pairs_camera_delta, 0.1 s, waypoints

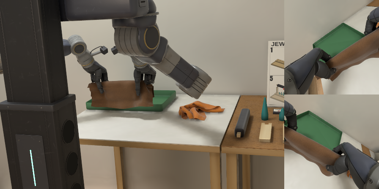R -7 -15 1682, -7 97 25, 36 -21 91, 16, tips 15 24 125, 24 56 125, 4 55 127, -10 43 56, -22 42 51. L -166 -20 1744, 18 97 15, -37 21 -91, 0, tips 16 -35 124, 24 -52 126, 6 -48 123, -10 -43 55, -22 -42 51. Base. Camera 1281, -7 -97 -24

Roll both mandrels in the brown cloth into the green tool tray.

R: position x=+0 y=+1 z=+0 rotation rx=-0.1 ry=+0.0 rz=+0.0 grip=-15 thumb thumb_x=+2 thumb_y=+25 thumb_z=-7 index index_x=-2 index_y=-9 index_z=-4 middle middle_x=+1 middle_y=-13 middle_z=-7 ring ring_x=+0 ring_y=+0 ring_z=+0 little little_x=+0 little_y=+0 little_z=+0 | L: position x=+1 y=+0 z=+0 rotation rx=+0.0 ry=+0.2 rz=-0.2 grip=-1 thumb thumb_x=+1 thumb_y=-17 thumb_z=-6 index index_x=-3 index_y=+10 index_z=-4 middle middle_x=+0 middle_y=+5 middle_z=-3 ring ring_x=+0 ring_y=+1 ring_z=+0 little little_x=+1 little_y=+1 little_z=+0 | base forward=+2 left=-1 turn_left=+0.0
